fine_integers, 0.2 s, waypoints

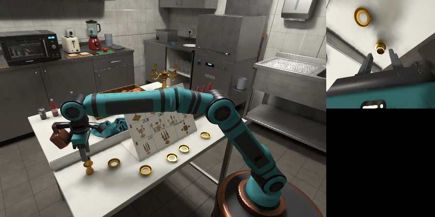R 705 664 109, 0 0 -100, -72 69 0, 46. Base. Camera 83 970 663, 52 -71 -47, -80 -60 2
70526,66405,10949,12360,-28874,-56,4602,0,0,0

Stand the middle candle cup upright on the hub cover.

70550,66426,9670,12359,-28875,-53,4602,10,15,2
